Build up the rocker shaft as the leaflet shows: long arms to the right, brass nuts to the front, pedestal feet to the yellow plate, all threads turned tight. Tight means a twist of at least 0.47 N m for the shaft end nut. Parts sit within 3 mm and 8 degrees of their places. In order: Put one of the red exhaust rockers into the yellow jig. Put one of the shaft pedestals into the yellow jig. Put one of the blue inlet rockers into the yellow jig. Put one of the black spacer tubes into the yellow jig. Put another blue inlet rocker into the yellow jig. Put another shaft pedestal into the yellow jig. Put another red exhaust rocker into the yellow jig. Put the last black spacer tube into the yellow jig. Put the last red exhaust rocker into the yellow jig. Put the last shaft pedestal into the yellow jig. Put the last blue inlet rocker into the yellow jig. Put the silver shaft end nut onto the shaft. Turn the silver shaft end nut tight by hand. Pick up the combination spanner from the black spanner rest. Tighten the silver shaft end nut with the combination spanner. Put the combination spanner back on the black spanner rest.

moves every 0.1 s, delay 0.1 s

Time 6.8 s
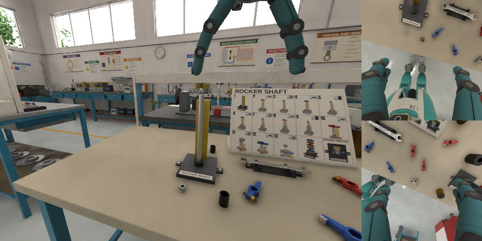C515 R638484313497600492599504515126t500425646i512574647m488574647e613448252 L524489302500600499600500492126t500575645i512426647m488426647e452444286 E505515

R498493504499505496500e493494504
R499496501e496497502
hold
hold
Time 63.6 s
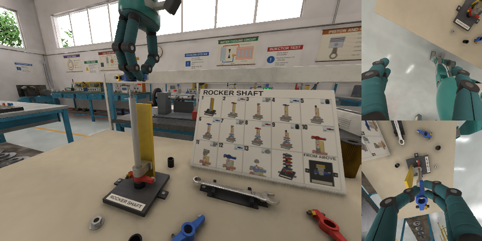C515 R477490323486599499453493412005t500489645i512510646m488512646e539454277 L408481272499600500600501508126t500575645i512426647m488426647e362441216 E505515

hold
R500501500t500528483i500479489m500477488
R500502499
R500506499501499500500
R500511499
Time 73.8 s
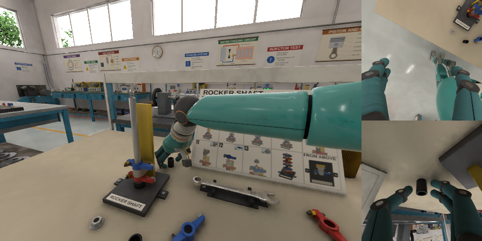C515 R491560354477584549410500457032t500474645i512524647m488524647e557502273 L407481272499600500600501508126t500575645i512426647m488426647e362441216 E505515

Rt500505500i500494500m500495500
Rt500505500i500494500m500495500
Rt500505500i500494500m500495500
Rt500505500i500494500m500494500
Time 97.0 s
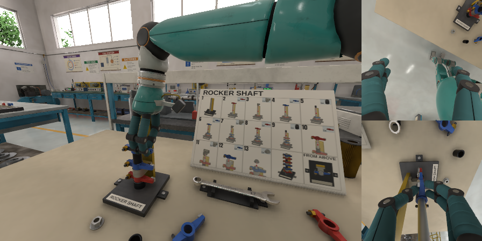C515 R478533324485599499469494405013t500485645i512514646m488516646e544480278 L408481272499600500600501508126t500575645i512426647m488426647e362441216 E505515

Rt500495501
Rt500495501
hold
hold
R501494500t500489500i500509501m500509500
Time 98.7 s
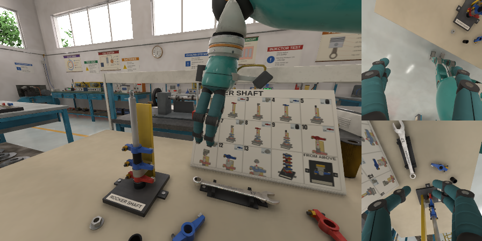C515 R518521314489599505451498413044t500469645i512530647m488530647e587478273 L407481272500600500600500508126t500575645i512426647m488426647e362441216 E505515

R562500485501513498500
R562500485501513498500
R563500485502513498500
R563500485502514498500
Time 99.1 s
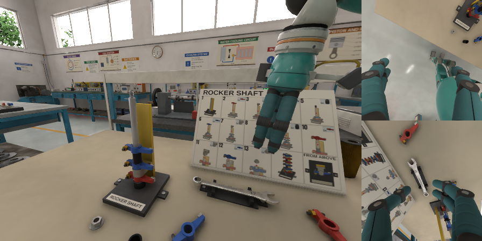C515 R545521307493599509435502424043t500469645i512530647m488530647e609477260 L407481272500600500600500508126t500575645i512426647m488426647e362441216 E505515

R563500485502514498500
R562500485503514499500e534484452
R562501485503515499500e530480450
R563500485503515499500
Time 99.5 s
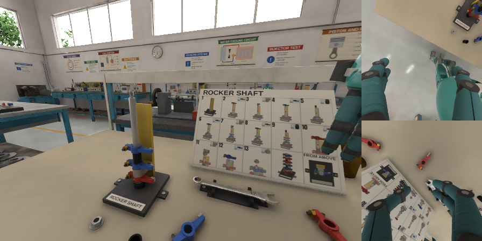C515 R573521301497599514421506439043t500469645i512530647m488530647e626472240 L407481272500600500600500508126t500575645i512426647m488426647e362441216 E505515

R562500485503515499500
R563500484504515499500
R562501484504515499500
R562500484504515500500
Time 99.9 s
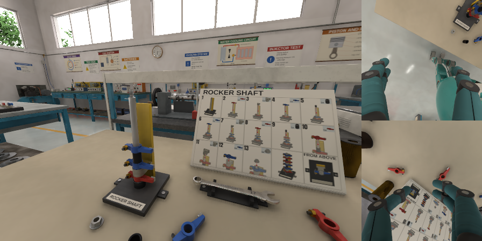C515 R604520293503598520408510462043t500469645i512530647m488530647e635459212 L407481272500600500600500508126t500575645i512426647m488426647e362441216 E505515

R562500484505515500500
R562500484505515500500
R562501484504515500500
R563501484505514501500
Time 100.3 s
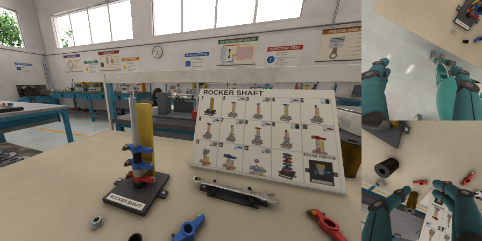C515 R631520286508596526402512485043t500469645i512530647m488530647e633447198 L407481272500600500600500508126t500575645i512426647m488426647e362441216 E505515

R562501484505514501500
R562500484505514500500
R562500484505513501500
R563501484505512501500
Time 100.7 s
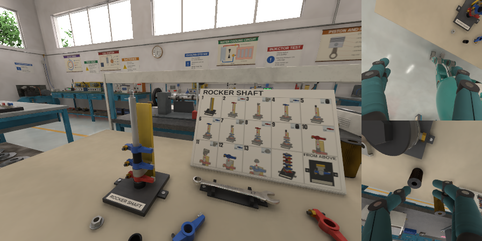C515 R658520280512594531401511507043t500469645i512530647m488530647e631442194 L407481272500600500600500508126t500575645i512426647m488426647e362441216 E505515

R563501484505512501500
R561502484504512501500
R559503485504511501500
R556508486504510501500
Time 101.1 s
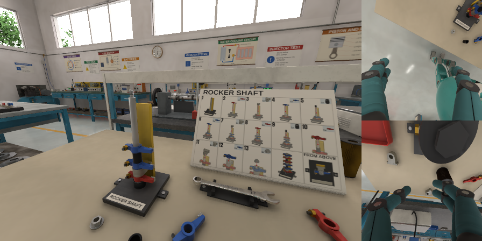C515 R685521273516592535403507525043t500469645i512530647m488530647e633447196 L407481272500600500600500508126t500575645i512426647m488426647e362441216 E505515

R552514486504509501500
R541520489503507500500
R529525492502506500500
R517532496502506500500
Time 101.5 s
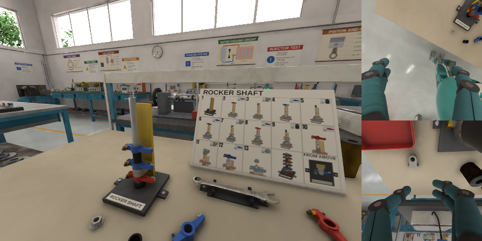C515 R705527268518590539407503536043t500469645i512530647m488530647e636461203 L408481272500600500600500508126t500575645i512426647m488426647e362441216 E505515

R508537498503505500500
R503538499502504500500e501519507
R501536499502504500500
R500527500501503500500
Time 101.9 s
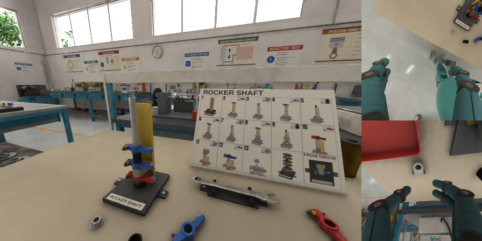C515 R709543267520589540410501543043t500469645i512530647m488530647e637470206 L408481272500600500600501508126t500575645i512426647m488426647e362441216 E505515

R500518499500502500500
R500508500
hold
hold
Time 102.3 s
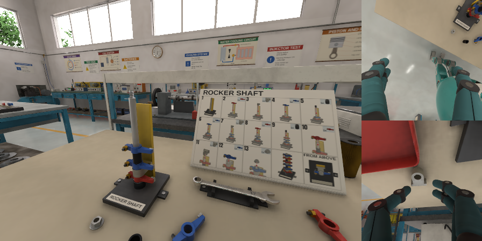C515 R709550267521589540411500545043t500469645i512530647m488530647e637474207 L408481272499600500600501508126t500575645i512426647m488426647e362441216 E505515

R502503500
R504507500
R505510501501499500500
R505511500
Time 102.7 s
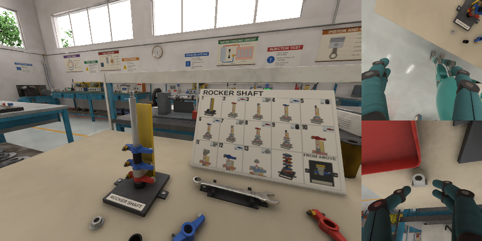C515 R710552267521589541411500545043t500469645i512530647m488530647e636478209 L408481272499600500600501508126t500575645i512426647m488426647e362441216 E505515

R504511499
R502511499
R500512500
R500511500
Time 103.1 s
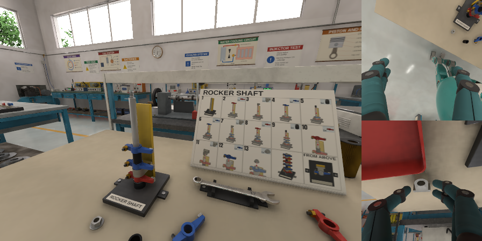C515 R712556267521589542410500544043t500469645i512530647m488530647e635483212 L408481272499600500600501508126t500575645i512426647m488426647e362441216 E505515

R500508500
R500505500
hold
hold
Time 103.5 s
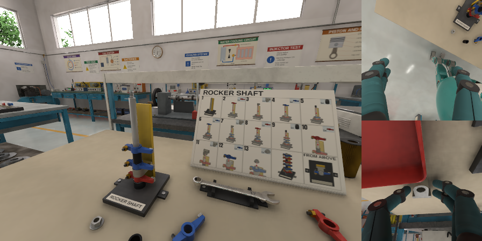C515 R712560267521589542410500544044t500469645i512530647m488530647e635486213 L407481272499600500600501508126t500575645i512426647m488426647e362441216 E505515

Rt500504500i500496500m500496500
Ri500495500m500495500
Rt500504500m500495500
Rt500504500i500495500m500495500
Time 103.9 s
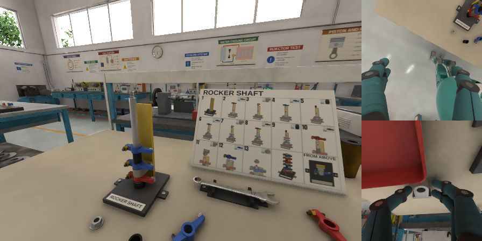C515 R712560267521589542410500544036t500473645i512527647m488526647e635486213 L407481272500600500600501508126t500575645i512426647m488426647e362441216 E505515

Rt500504500i500495500m500495500
R501500500500499500500t500504500i500495500m500495500
Rt500504500i500495500m500495500
R500500501500500500500t500504500i500495500m500499500
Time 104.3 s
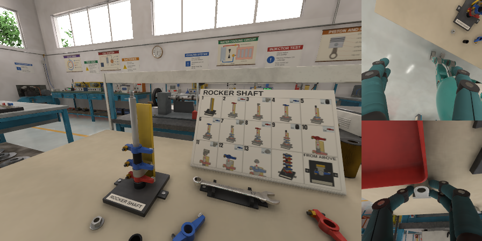C515 R712560267520589542410500543028t500477645i512522647m488521647e634487214 L408481272499600500600501508126t500575645i512426647m488426647e362441216 E505515

Rt500499500i500495500
Rt500501500i500499500m500498499
Rt500509497i500494498m500491497
Rt500518494i500489496m500486496
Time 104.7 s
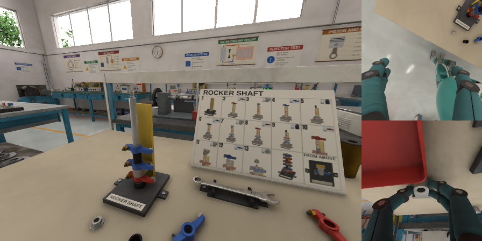C515 R712560267520589542410500544026t500477645i512520647m488520647e634487214 L408481272499600500600501508126t500575645i512426647m488426647e362441216 E505515

Rt500523491i500484494m500483494
R500497500t500521491
R500494500t500521491i500484494m500482494
R501489500
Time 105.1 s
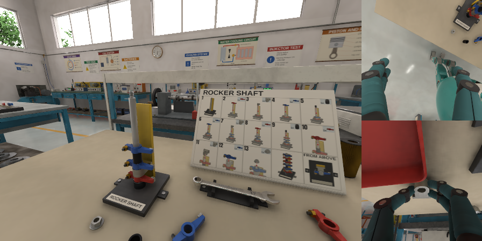C515 R712559267520589542410500544023t500479645i512519646m488520646e634487214 L408481272499600500600501508126t500575645i512426647m488426647e362441216 E505515

R500487500t500520492
R500487500
R500488499
hold
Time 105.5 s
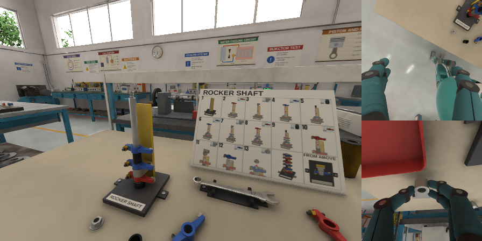C515 R712554267520589542410500544023t500479645i512519646m488520647e636482211 L407481272499600500600501508126t500575645i512426647m488426647e362441216 E505515

hold
R500500500
hold
R500499500
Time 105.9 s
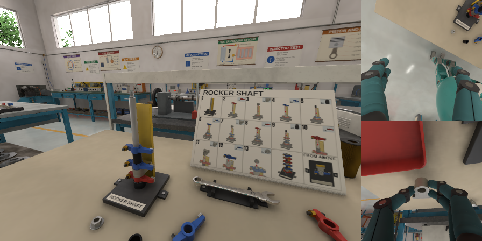C515 R712553267520589542410500544023t500479645i512519646m488520647e636480210 L408481272499600500600501508126t500575645i512426647m488426647e362441216 E505515

R500493500
R500484500
R500470500
R499458501
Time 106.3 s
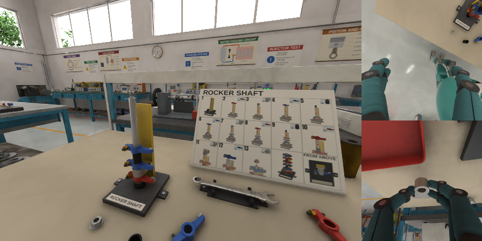C515 R712546267520589541410500544023t500479645i512519646m488520647e637475208 L408481272499600500600501508126t500575645i512426647m488426647e362441216 E505515

R495456502
R489461503500499501500
R478467506
R467471508500499500500
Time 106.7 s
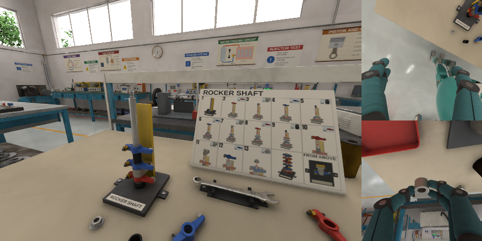C515 R706529269519589541410500543023t500479645i512519646m488520647e636460202 L408481272499600500600501508126t500575645i512426647m488426647e362441216 E505515

R456476510
R448481513
R441485515501499501500
R439488516501498501500
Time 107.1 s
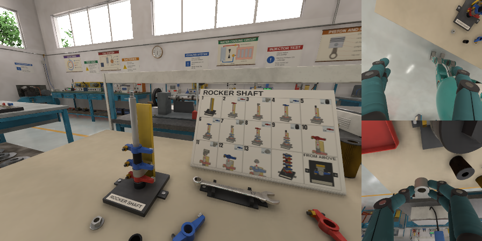C515 R685520274520589542409500542023t500479645i512519646m488520647e631442194 L408481272499600500600501508126t500575645i512426647m488426647e362441216 E505515

R438489516500498501500
R437489516
R437489515500499501500
R437489515
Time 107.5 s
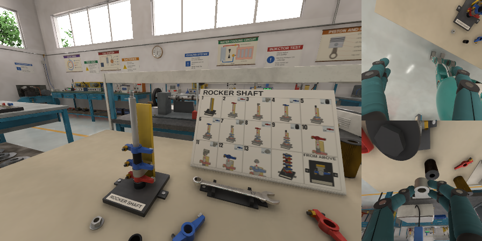C515 R657515280519589542409500541023t500479645i512519646m488520647e627433191 L408481272499600500600501508126t500575645i512426647m488426647e362441216 E505515

R438490516500499501500
R439490516
R438489516501498502500
R438490516
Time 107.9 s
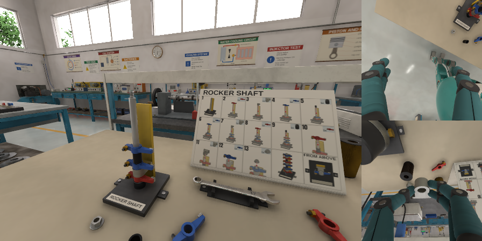C515 R630511287517589542408500539023t500479645i512519646m488520647e626432193 L408481272499600500600501508126t500575645i512426647m488426647e362441216 E505515

R442491515500499501500
R448492513e526566526
R446490514500499501500e519577540
R440489517e506568559
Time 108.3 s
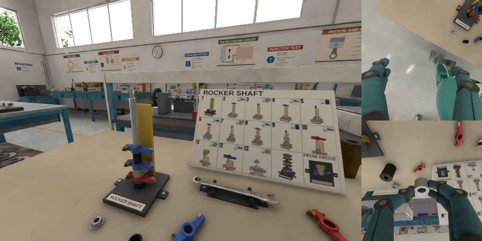C515 R605507293516589542407499537023t500479645i512519646m488520647e635458205 L407481272499600500600501508126t500575645i512426647m488426647e362441216 E505515

R437490516500499500500
R435489516
R436489515500498500500e472517568
R437490514e468495561
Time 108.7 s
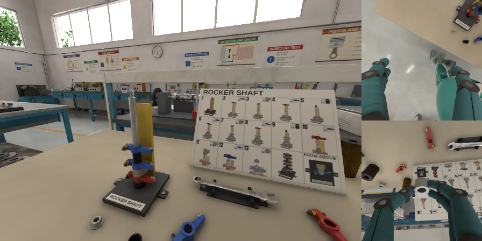C515 R582503299515589543407499536023t500479645i512519646m488520647e631472228 L407481272499600500600501508126t500575645i512426647m488426647e362441216 E505515

R438489514500498500500e465477553
R437489515e461470549
R437489515500499501500e457469544
R437490514500498501500e454470539
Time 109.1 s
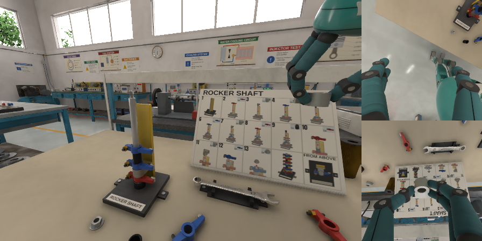C515 R554499306515589543406499534023t500479645i512519646m488520647e616466253 L408481272499600500600501508126t500575645i512426647m488426647e362441216 E505515

R438489514e450475535
R438489515e446482532
R438489515500499501500e445479525
R438489515500498501500e444481520
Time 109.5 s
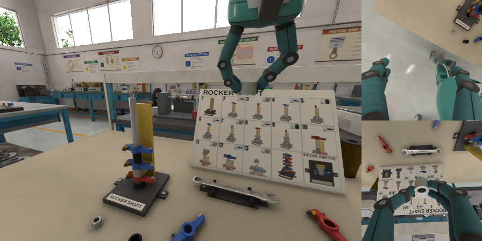C515 R524494313514590542406499533023t500479645i512519646m488520647e587452271 L408481272499600500600501508126t500575645i512426647m488426647e362441216 E505515

R438489514e442488516
R438491514e439493512
R438489514501499500500e438493507
R438490514501498500500e437494502
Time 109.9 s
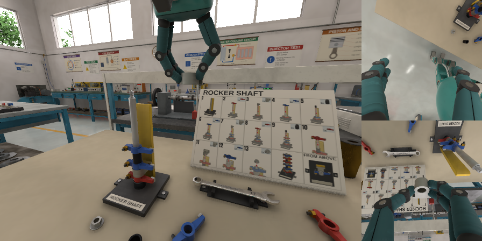C515 R497489320513590542405499532023t500479645i512519646m488520647e560448277 L407481272499600500600501508126t500575645i512426647m488426647e362441216 E505515

R439492515e436496497
R441492515e435496490
R457497510
R479501505
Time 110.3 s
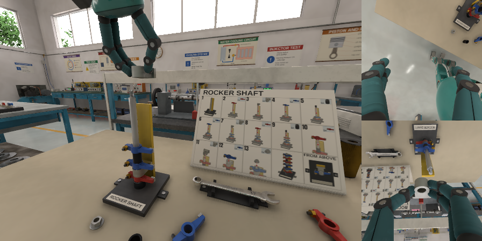C515 R473486325513590542405499531023t500479645i512519646m488520647e534446274 L407481272499600500600501508126t500575645i512426647m488426647e362441216 E505515

R494504503
R500503501
R500502500
R500501500
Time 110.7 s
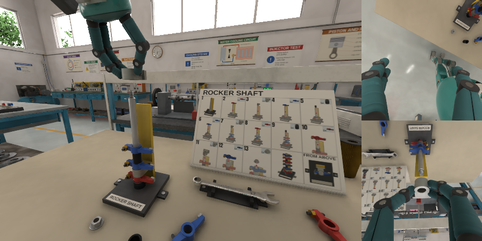C515 R471488326512590543405498530023t500479645i512519646m488520647e532447273 L408481272499600500600501508126t500575645i512426647m488426647e362441216 E505515

R500501500
hold
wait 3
R500501500
R500503501
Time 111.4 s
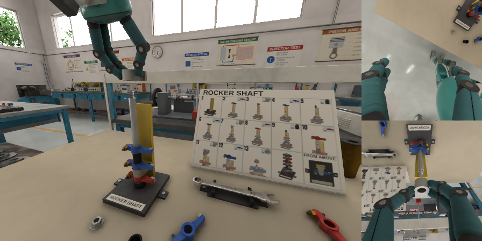C515 R471488326512590543405498530023t500479645i512519646m488520647e532447274 L407481272499600500600501508126t500575645i512426647m488426647e362441216 E505515

R500507501501500500500
R500513501
R500514500
R500512500
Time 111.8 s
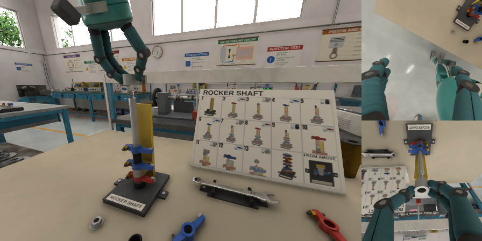C515 R471492326512589544405498530023t500479645i512519646m488520647e533450275 L407481272499600500600501508126t500575645i512426647m488426647e362441216 E505515

R500509500
R500508500
R500507499
R500505500
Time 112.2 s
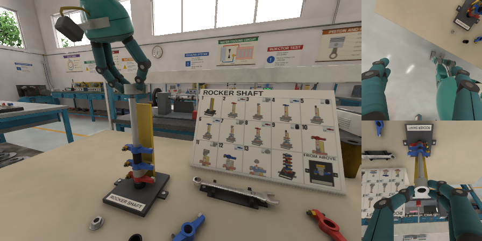C515 R471496326512589544405498530023t500479645i512519646m488520647e533452275 L408481272499600500600501508126t500575645i512426647m488426647e362441216 E505515

R500504500
R500505500
R500506500
R500507500
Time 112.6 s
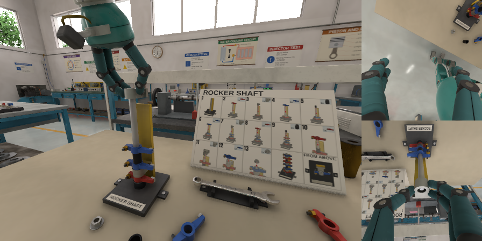C515 R471499326512589544405498530023t500479645i512519646m488520647e533453275 L407481272499600500600501508126t500575645i512426647m488426647e362441216 E505515

R500510499
R500514499
R500518500
R499521500
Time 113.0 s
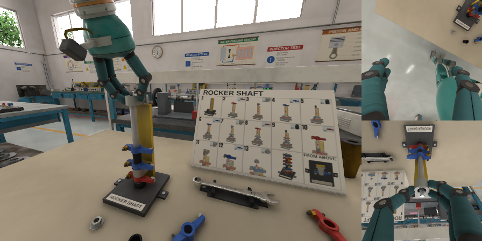C515 R471504326512589544405498530023t500479645i512519646m488520647e534457276 L407481272499600500600501508126t500575645i512426647m488426647e362441216 E505515

R499522499
R500523499500499500500
R500523499
R499523499
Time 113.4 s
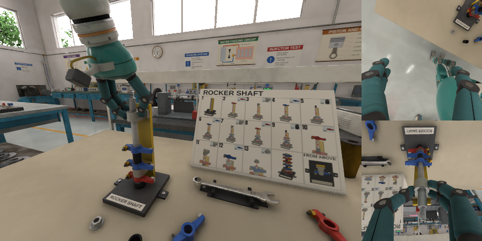C515 R471514326512589544405498530023t500479645i512519646m488520647e534463277 L408481272499600500600501508126t500575645i512426647m488426647e362441216 E505515

R499523499
R500523499
R500519499
R499513500
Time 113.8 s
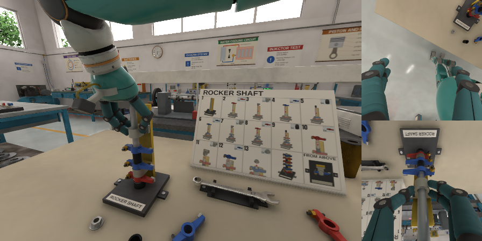C515 R471524326512589544405498530023t500479645i512519646m488520647e534468277 L408481272499600500600501508126t500575645i512426647m488426647e362441216 E505515

R499508500
R500505499
R500503499
hold
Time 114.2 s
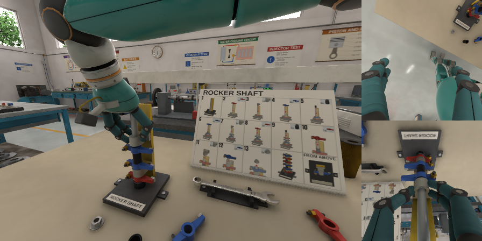C515 R471527327512589544405498530023t500479645i512519646m488520647e534470277 L408481272499600500600501508126t500575645i512426647m488426647e362441216 E505515

hold
Rt500519492i500485494m500483494
R499501500t500510497i500493498m500492498
R499502500t500499500i500501500m500500501
Rt500498500i500502500m500502500
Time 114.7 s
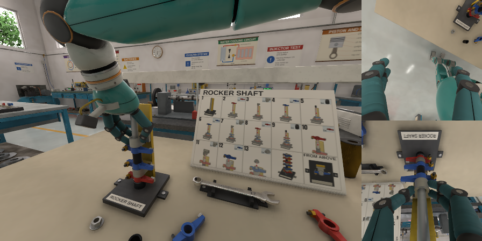C515 R471528327512589544405498530025t500478645i512520647m488520647e534470277 L407481272499600500600501508126t500575645i512426647m488426647e362441216 E505515

Rt500497500i500503500m500503500
Rt500497500i500504500m500504499
Rt500494500i500507500m500507499
hold
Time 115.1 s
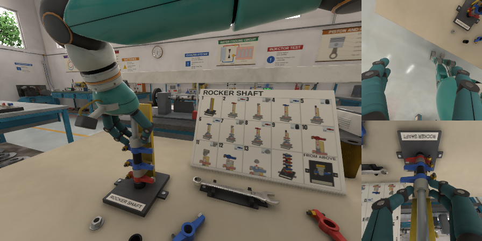C515 R471528326512589544405498530033t500474645i512524647m488525647e534470277 L408481272499600500600501508126t500575645i512426647m488426647e362441216 E505515

R501500500t500497500m500504500
Rm500501500
hold
hold
R499494497
